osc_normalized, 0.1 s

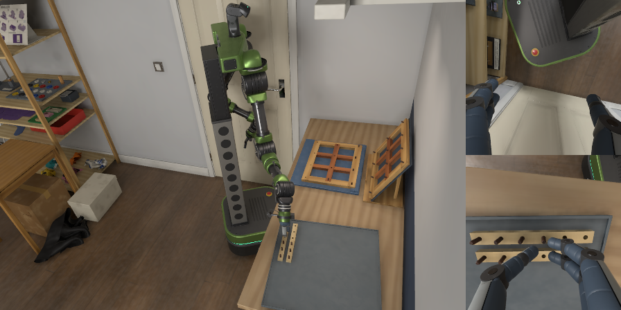R 85 -747 845, 1 2 -100, 32 95 2, 13, tips 0 -16 146, 12 15 146, -12 14 146. L 89 215 685, 7 -3 -100, -92 39 -7, 126, tips 0 75 145, 12 -74 147, -12 -74 147. Base. Camera -142 -1860 2205, 2 80 -60, 98 -13 -13

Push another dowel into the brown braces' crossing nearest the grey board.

[-0.001, -0.003, -0.003, -0.006, 0.004, 0.000, 0.79, 0.000, 0.000, 0.000, 0.000, 0.000, 0.000, 0.000, 0.000, 0.000, 0.000, 0.000, 0.000, 0.000, 0.000, 0.000, -1.00, 0.000, 0.000, 0.000, 0.000, 0.000, 0.000, 0.000, 0.000, 0.000, 0.000, 0.000, 0.000]
